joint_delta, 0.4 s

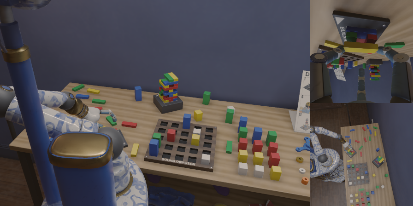R joints -100 59 -73 133 33 30 5, 400 79 82, 35 -54 -77, 93 16 32, 80, tips 0 -52 147, 42 25 147, -38 22 146. Torso joints 524. Base. Camera -674 -199 915, 84 5 -54, 6 -100 0

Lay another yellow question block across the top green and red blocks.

R512506522500511485503505t500497500i502500500m496502500
